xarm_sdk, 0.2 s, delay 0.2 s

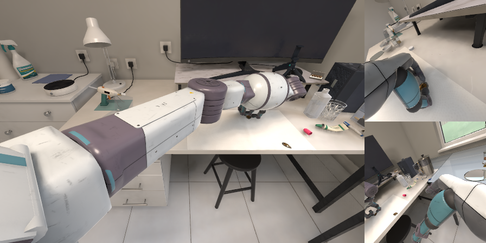R 720 -212 146, 35 75 -57, 91 -41 1, 119, tips 21 -14 152, 30 129 154, 6 130 155. L 986 279 1, 14 9 -99, 40 -92 -3, 11, tips 24 -35 134, 26 -78 136, 9 -54 86. Camera 240 61 487, 56 56 -61, 71 -71 0
right.set_servo_cartesian([719.9, -212.0, 146.3, 178.5, -55.4, 66.7])
right.set_gripper_position(850)
right.move_thumb(21.4, -13.9, 151.8)
right.move_index(29.7, 128.9, 153.8)
right.move_middle(5.7, 129.7, 154.6)
left.set_servo_cartesian([985.9, 278.9, 0.8, -178.3, -9.5, 23.4])
left.set_gripper_position(77)
left.move_thumb(24.4, -34.8, 133.5)
left.move_index(26.1, -78.2, 135.9)
left.move_middle(8.7, -53.6, 86.3)

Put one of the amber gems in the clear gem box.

right.set_servo_cartesian([720.0, -212.1, 146.1, 178.5, -55.4, 66.7])
right.move_thumb(21.4, -13.5, 151.6)
right.move_index(29.7, 130.0, 153.7)
right.move_middle(5.8, 129.9, 154.6)
left.set_servo_cartesian([986.0, 279.1, 4.6, -178.3, -9.4, 23.4])
left.set_gripper_position(0)
left.move_thumb(24.4, -38.0, 132.3)
left.move_index(26.7, -73.9, 134.2)
left.move_middle(8.7, -53.7, 82.0)
